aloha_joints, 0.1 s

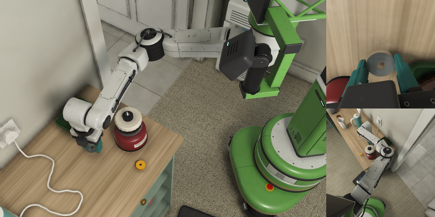R joints 24 81 -93 84 82 -86 -3, 932 118 46, 0 0 -100, 89 -45 0, 49. Torso joints 437. Base. Camera 748 694 1080, -8 -56 -82, -99 14 0
[0.419, 1.419, -1.627, 1.458, 1.425, -1.500, -0.056, 0.52, 0.437, 0.000, 0.000, 0.000]

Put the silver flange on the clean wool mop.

[0.449, 1.484, -1.590, 1.529, 1.486, -1.551, -0.024, 0.41, 0.437, 0.000, 0.000, 0.000]
